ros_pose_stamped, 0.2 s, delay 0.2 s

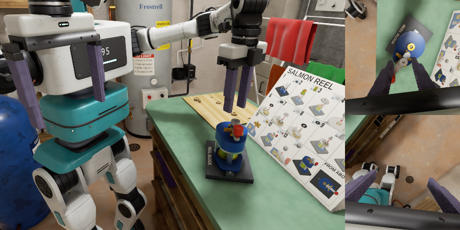R 297 -226 290, 0 0 -100, 0 -100 0, 128. L 525 109 223, 0 0 -100, 39 92 0, 44. Base. Camera 670 -462 476, -46 76 -45, 85 52 1
right_pose: {position: {x: 0.2971, y: -0.2262, z: 0.2897}, orientation: {x: -1.000, y: 0.000, z: 0.000, w: 0.001}}
right_gripper: {position: 0.1280}
left_pose: {position: {x: 0.5251, y: 0.1092, z: 0.2229}, orientation: {x: -0.199, y: -0.980, z: -0.002, w: 0.000}}
left_gripper: {position: 0.0444}
base: {forward: 0.0000, left: 0.0000, turn_left: 0.000}

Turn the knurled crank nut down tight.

right_pose: {position: {x: 0.2968, y: -0.2257, z: 0.2902}, orientation: {x: -1.000, y: 0.000, z: 0.000, w: 0.000}}
left_pose: {position: {x: 0.4433, y: 0.1323, z: 0.2372}, orientation: {x: -0.068, y: -0.998, z: -0.002, w: 0.003}}
base: {forward: 0.0001, left: 0.0000, turn_left: 0.000}
